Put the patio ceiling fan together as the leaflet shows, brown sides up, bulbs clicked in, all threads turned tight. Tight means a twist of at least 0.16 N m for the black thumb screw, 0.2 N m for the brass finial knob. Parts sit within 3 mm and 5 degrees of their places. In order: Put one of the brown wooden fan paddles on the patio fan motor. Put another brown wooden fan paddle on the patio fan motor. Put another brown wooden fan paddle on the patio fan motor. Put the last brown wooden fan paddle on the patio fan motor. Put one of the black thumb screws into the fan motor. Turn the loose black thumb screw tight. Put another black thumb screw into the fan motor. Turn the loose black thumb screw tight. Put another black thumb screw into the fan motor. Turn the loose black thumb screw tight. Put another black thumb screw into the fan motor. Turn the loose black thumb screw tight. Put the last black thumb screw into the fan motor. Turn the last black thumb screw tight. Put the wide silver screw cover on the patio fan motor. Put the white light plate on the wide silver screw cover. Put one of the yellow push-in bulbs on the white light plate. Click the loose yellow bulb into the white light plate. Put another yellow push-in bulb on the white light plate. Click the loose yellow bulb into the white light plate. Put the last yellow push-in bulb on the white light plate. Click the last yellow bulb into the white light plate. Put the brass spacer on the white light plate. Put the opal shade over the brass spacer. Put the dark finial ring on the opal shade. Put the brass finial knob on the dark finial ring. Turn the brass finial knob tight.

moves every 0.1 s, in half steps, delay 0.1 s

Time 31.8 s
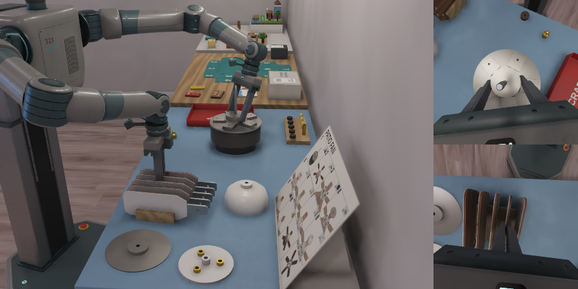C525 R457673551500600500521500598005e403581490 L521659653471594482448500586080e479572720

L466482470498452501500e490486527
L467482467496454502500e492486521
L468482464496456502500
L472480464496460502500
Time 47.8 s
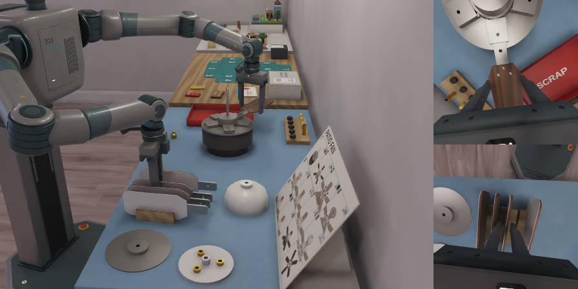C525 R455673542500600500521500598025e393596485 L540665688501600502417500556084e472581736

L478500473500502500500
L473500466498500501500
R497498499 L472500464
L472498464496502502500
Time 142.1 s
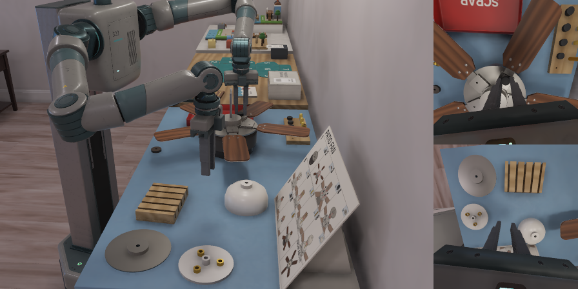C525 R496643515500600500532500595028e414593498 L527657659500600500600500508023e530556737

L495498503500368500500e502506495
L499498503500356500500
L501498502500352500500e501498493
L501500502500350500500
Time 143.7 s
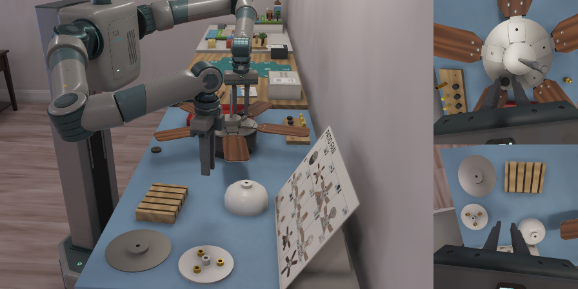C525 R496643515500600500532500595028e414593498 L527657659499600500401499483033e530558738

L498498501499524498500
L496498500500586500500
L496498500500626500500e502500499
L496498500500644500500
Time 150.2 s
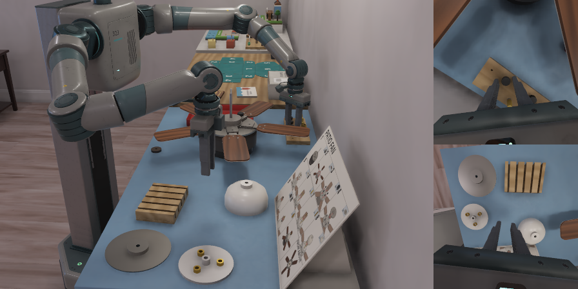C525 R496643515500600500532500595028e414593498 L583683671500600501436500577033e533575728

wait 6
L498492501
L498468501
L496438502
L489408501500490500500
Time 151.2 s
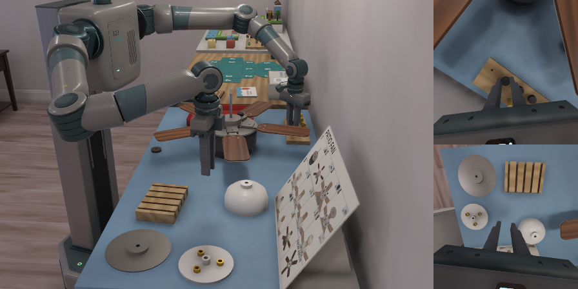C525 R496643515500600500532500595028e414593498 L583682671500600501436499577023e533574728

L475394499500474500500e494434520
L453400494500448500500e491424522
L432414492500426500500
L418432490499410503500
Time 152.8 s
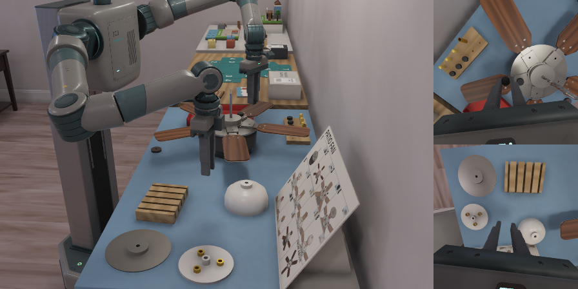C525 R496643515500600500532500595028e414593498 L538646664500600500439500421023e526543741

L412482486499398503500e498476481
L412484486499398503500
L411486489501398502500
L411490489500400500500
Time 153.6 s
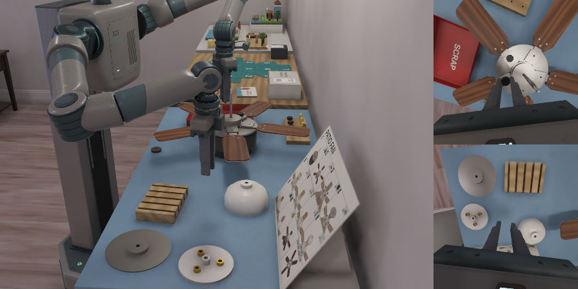C525 R496643515500600500532500595028e414593498 L510642659501600500545499411023e526536733

hold
hold
hold
hold
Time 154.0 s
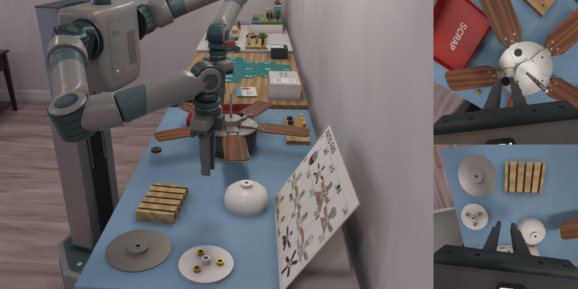C525 R496643515500600500532500595028e414593498 L505645658500600500563500422023e526536730

L498500501
hold
hold
hold
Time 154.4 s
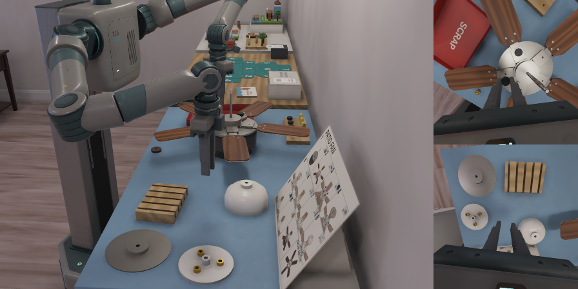C525 R496643515500600500532500595028e414593498 L505645658500600499563500423023e526536730

L500510504502484499500
L502522504502470499500
L502534504502464499500
L502538504499468498500e514542496
L502538504499478498500e515552504
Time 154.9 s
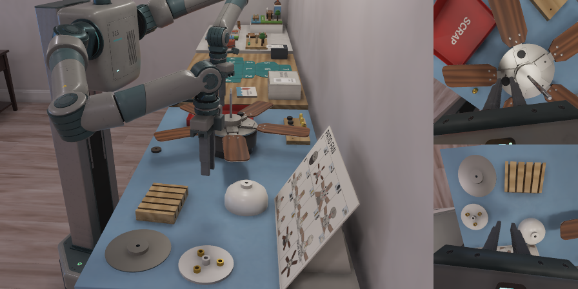C525 R495643515500600500532500595028e414593498 L505648658500600500572500431023e527538728

L500536504e514554507
L499536503500494500500
L499534503
L498524501
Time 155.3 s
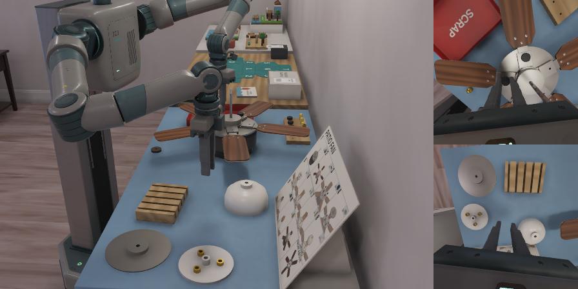C525 R496643515500600500532500595028e414593498 L505654658500600500579500438023e530546729

L499512503500508500500
L499502503500544500500
L499502503500584500500e500496496
L499502503500616500500
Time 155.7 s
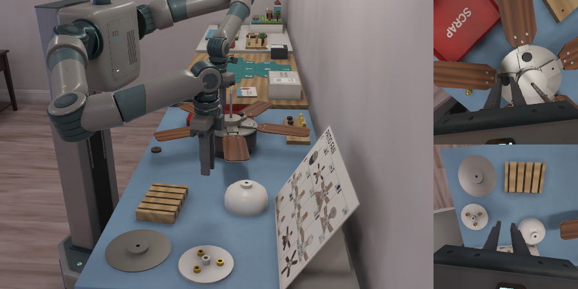C525 R495643515500600500532500595028e414593498 L505657658500600500575500434023e530549728

L501502502500632500500e499488494
L501502502500638500500
L500502500500640500500e499488489
L500502500500640500500e503514507
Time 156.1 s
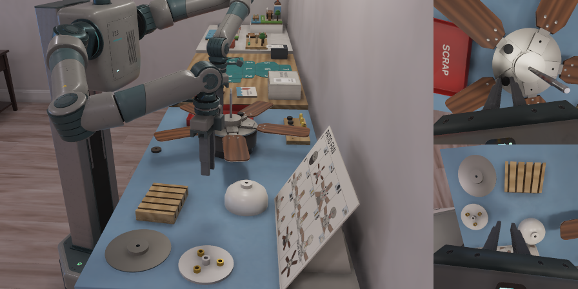C525 R495643515500600500532500595028e414593498 L505657659500600500517500401023e530547728

L500502500500640500500
L500502500500640500500
L500502500500640500500e501502497
L500502500500640500500
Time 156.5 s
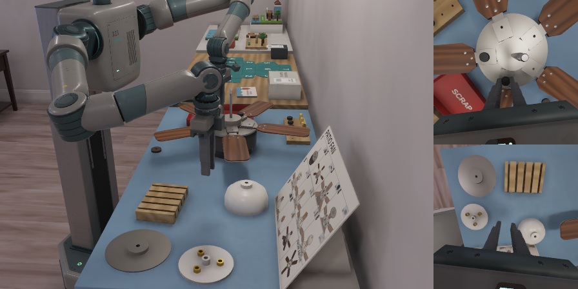C525 R496643515500600500532500595028e414594498 L505657659500600500442500418023e530548728

L499502498500640500500e500490491
L499502498498640501500
L499502498498640501500
L499502498498640501500e503516505
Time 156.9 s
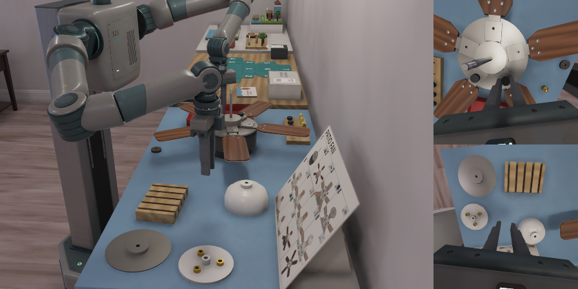C525 R496643515500600500532500595028e414593498 L505657659500600500402500482023e530547728

L497502499498640501500
L497502499498638501500
L497502499498640501500
L497502499500640500500e500494491
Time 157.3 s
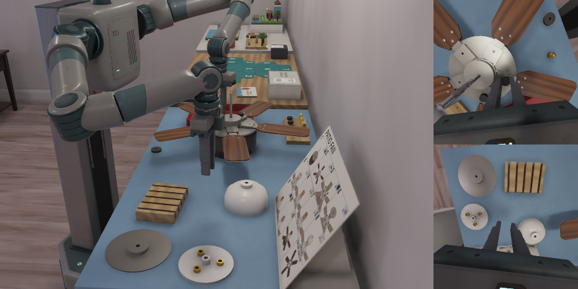C525 R496643515500600500532500595028e414593498 L506657659500600500418500557023e530548729

L497502499500640500500
L497502499500640500500
L496502500501640502500e499490489
L496502500501640502500e503512496
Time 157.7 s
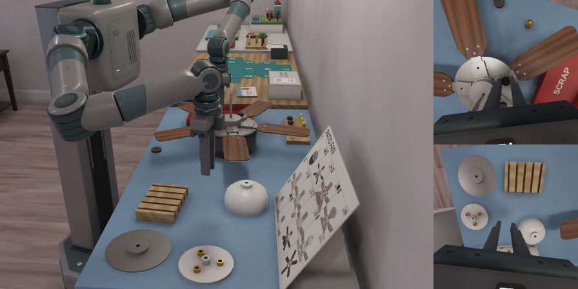C525 R496643515500600500532500595028e414593498 L506657659500600500481500598023e530547728

L496502500500640500500
L496502500500640500500
L496502502502640499500
L496502502502640499500
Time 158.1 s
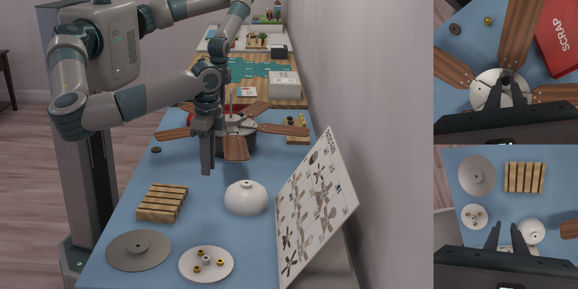C525 R496643515500600500532500595028e414593498 L506657658500600500556500583023e530548728

L496502502502640499500e500494487
L496502502502640499500
L496502502500632500500e499488487
L499502503500596500500
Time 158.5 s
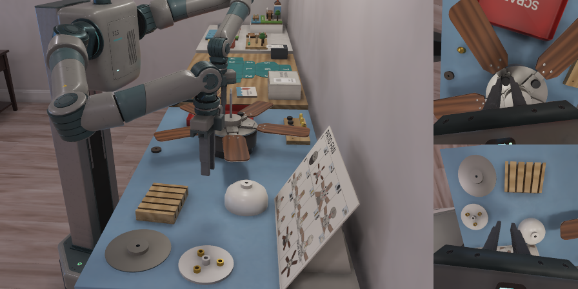C525 R495643515500600500532500595028e414593498 L506657658500600500598500520023e530547728

hold
L499502503
L499502503499508498500
hold
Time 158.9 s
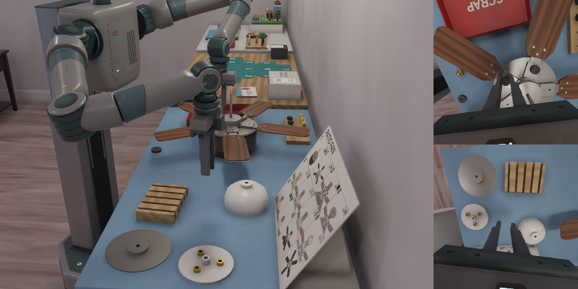C525 R495643515500600500532500595028e414593498 L505657658500600500598500479023e530546727

hold
hold
L498502501500454500510e509560524
L498502501500406500500e512594539
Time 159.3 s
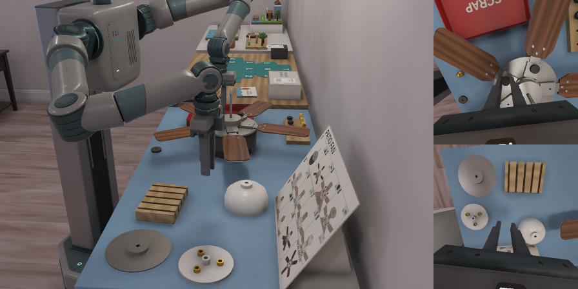C525 R496643515500600500532500595028e414593498 L505657658500600500597500478023e530545727

L499502503500368500500e511602546
L500498504499356498500
L500498504499352498500
L497498504500350500500
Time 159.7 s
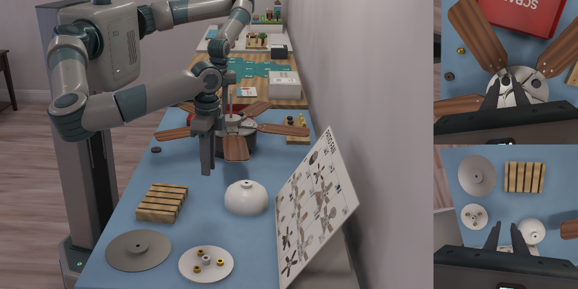C525 R496643515500600500532500595028e414593498 L505658658500600500593500537033e531559733

L498498501500350500500e501520506
L498498501500350500500
L499498503500350500500e500514504
L499500503500348500500
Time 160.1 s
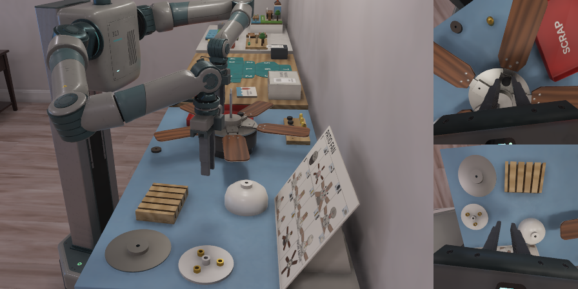C525 R495643515500600500532500595028e414593498 L505657658500600500534500594033e531563734

L499500503500348500500e500518504
L498500501500350500500
L498498501500350500500e501512506
L498498501500350500500
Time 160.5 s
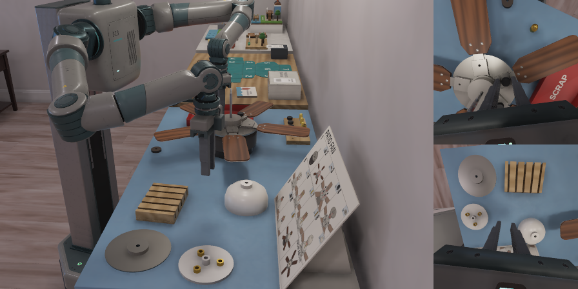C525 R496643515500600500532500595028e414593498 L505657658500600500451500587033e531566735

L499498503500350500500
L499500503499350498500e500520509
L499500503499350498500
L498500501499350498500e500516500
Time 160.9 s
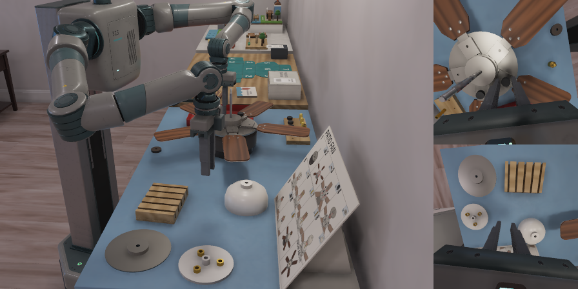C525 R496643515500600500532500595028e414593498 L505657658500600500402500521033e531568736

L498498501500350500500
L498498501500350500500e501516502
L499500503500350500500
L499498503500350500500e499518503
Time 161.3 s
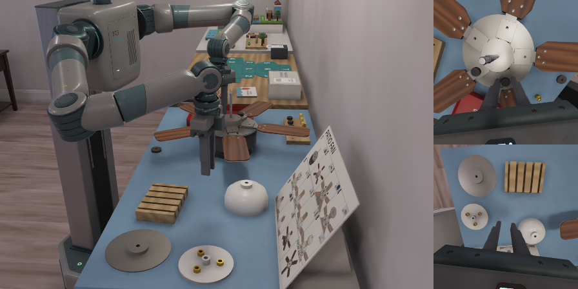C525 R496643515500600500532500595028e414593498 L505657658500600500419500441033e531571737

L499498503500350500500
L499498503500350500500e499514503
L498500501500350500500
L499500503500348500500
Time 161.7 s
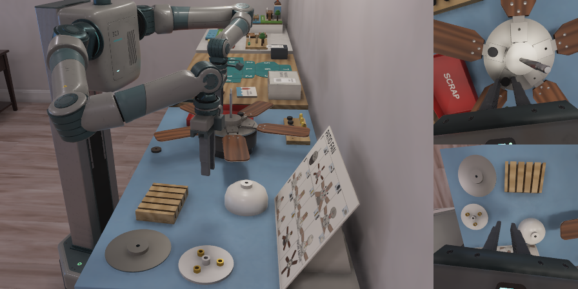C525 R496643515500600500532500595028e414593498 L505657658500600500491500400033e531574738

L499500503500350500500e498518501
L499498503500382500500
L499498503500432500467
L499498503500504500500
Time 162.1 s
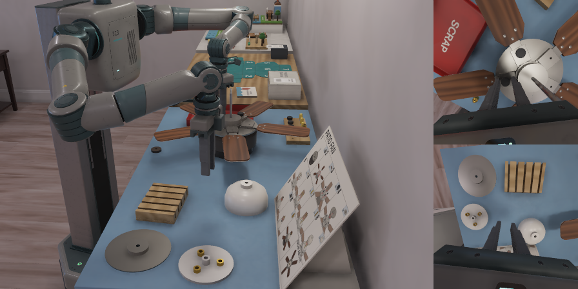C525 R496643515500600500532500595028e414593498 L506657658500600500566500425033e531577738

L499498503500570500500
L498498501499616498500e502482495
L498498501499640498500
L498498501499648498500
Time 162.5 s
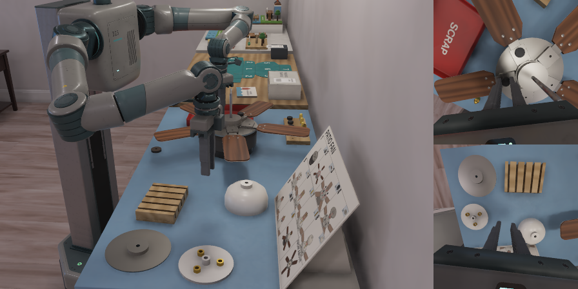C525 R496643515500600500532500595028e414593498 L505657659500600500549500413022e531576738

L498498501499650498500e502484499
L498498501500650500500
L498498501500650500500e503482496
L498498501498650501500
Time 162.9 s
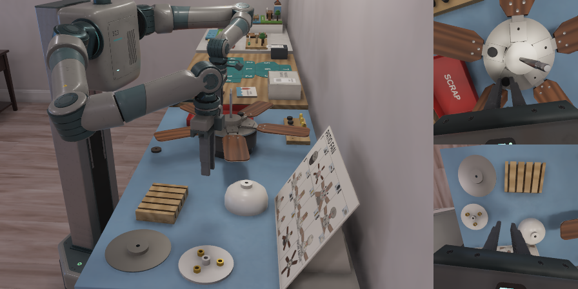C525 R496643515500600500532500595028e414593498 L505657659500600500468500405021e531573737

L498498501498652501500e500480500
L498498501500652500500
L498498501500650500500
L498498501498650501500e500482500
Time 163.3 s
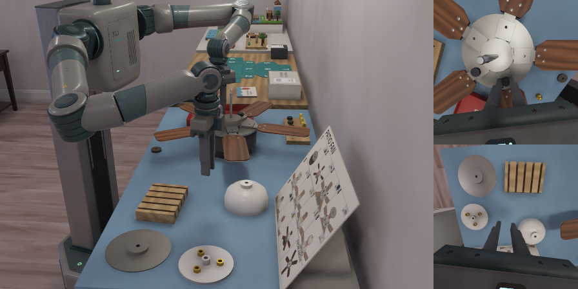C525 R495643515500600500532500595028e414594498 L505657659500600500408500461021e531570737

L498498501498650501500
L498498501500652500500
L498498501500652500500e501480493
L498498501500650500500
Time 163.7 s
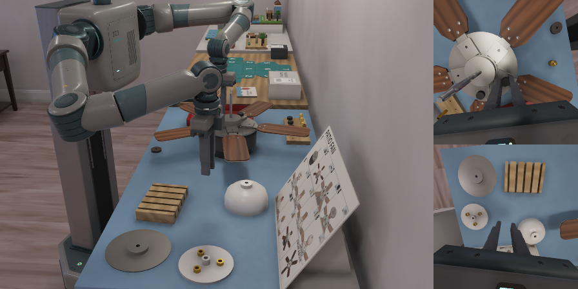C525 R496643515500600500532500595028e414593498 L505658659500600500410500544021e531568736

L498498501500650500500
L498498501500650500500
L498498501500652500500e500482491
L498498501500652500500
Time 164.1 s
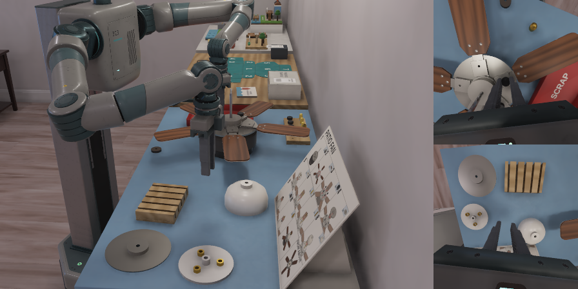C525 R496643515500600500532500595028e414593498 L505658659500600500473500596021e531565736

L498498501500652500500
L498498501500650500500e500484491
L498498501500650500500
L499498503500650500500
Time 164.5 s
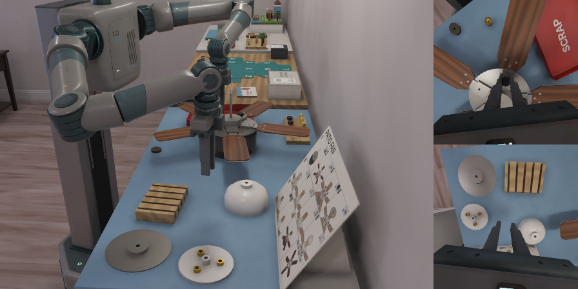C525 R496643515500600500532500595028e414593498 L505658659500600500555500583021e531562735

L499498503500650500500e499484489
L498498501500650500500
L498498501500630500500
L498498501500586500500
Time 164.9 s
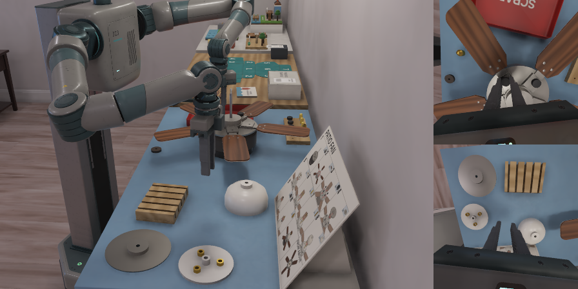C525 R496643515500600500532500595028e414593498 L505658659500600501599500514021e531560733

hold
hold
hold
hold
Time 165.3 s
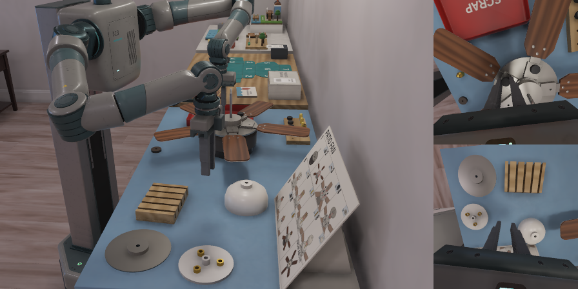C525 R496643515500600500532500595028e414593498 L505658659500600501597500477021e531559733

L498496501500454500512e501500502
L498496501500406500500
L499498503500368500500e500510504
L499500503500354500500
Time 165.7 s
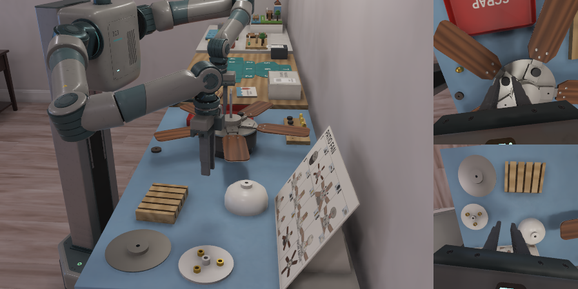C525 R496643515500600500532500595028e414593498 L505657658500600501600500496033e531559733

L499500503500350500500
L499500503500350500500e500516504
L499500503500350500500
L499498503500350500500
